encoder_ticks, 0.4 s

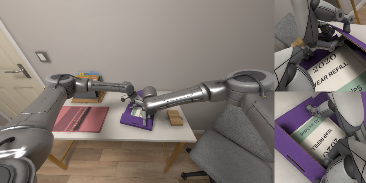R joints 94 29 -96 110 82 -67 96, 510 65 35, -50 -5 -86, 86 9 -51, 0, tips 17 33 122, 21 47 121, 7 49 68, -11 46 60. L joints 75 54 -82 100 110 -45 -43, 620 114 13, 1 0 -100, 3 100 0, 104, tips 6 39 114, 25 -142 112, 6 -143 112, -11 -143 108. Torso joints 642. Base. Camera 139 22 557, 79 19 -58, 24 -97 0
3119,2376,959,3304,2982,1283,3140,0,17,33,122,21,47,121,7,49,68,-11,46,60,2900,2660,1115,3188,3301,1531,1563,104,6,39,114,25,-142,112,6,-143,112,-11,-143,108,642,0,0,2048

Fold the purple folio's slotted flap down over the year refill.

3130,2384,945,3350,2906,1278,3197,0,17,32,122,21,48,121,7,48,68,-11,45,61,2900,2656,1110,3185,3297,1530,1567,104,6,39,114,24,-142,112,6,-138,116,-11,-143,108,641,0,0,2048
